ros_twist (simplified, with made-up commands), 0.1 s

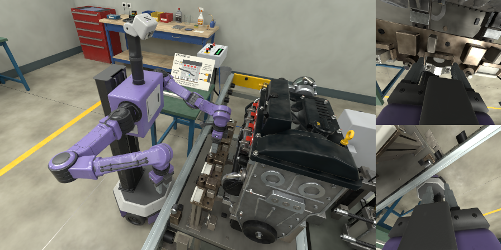R 318 -411 175, 0 1 -100, -50 -86 0, 30. L 514 -102 190, 0 0 -100, -12 -99 0, 70. Base. Camera 508 -872 920, -16 77 -62, 97 23 5

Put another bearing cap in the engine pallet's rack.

right_twist: {linear: {x: 0.000, y: 0.000, z: 0.000}, angular: {x: 0.00, y: 0.00, z: 0.00}}
right_gripper: {position: 0.030}
left_twist: {linear: {x: 0.004, y: 0.013, z: 0.124}, angular: {x: 0.00, y: 0.00, z: 0.00}}
left_gripper: {position: 0.070}
cmd_vel: {linear: {x: 0.000, y: 0.000}, angular: {z: 0.00}}
